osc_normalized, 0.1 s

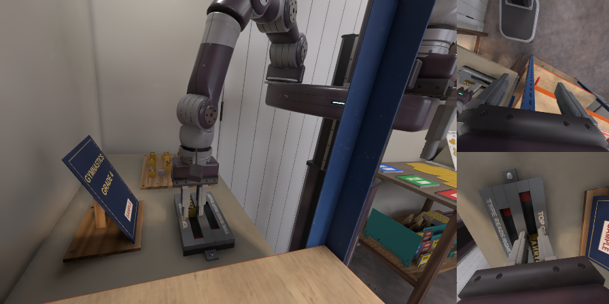R 466 -54 888, -1 0 -100, 95 -30 -1, 23. L 269 209 1111, 0 0 -100, 0 100 0, 94. Base. Camera 672 307 1166, -60 -74 -30, -79 60 11

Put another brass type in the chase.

[0.000, 0.000, 0.007, 0.000, 0.000, 0.000, 0.32, 0.000, 0.000, 0.000, 0.000, 0.000, 0.000, -1.00, 0.000, 0.000, 0.000]
